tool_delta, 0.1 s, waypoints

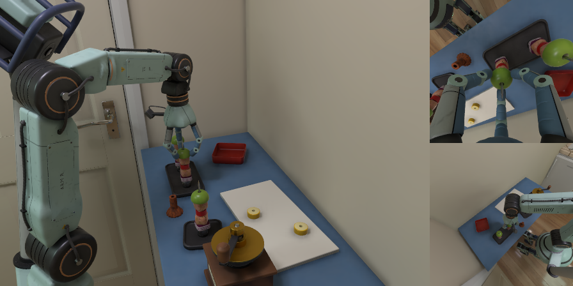R -119 475 927, 0 100 0, 68 0 73, 38, tips 0 -27 147, 23 14 147, -23 13 147. Base. Camera 605, -2 44 90, 100 5 0

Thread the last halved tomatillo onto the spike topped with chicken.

R500500500499500500511t500494500i506503500m495503500 B500500500
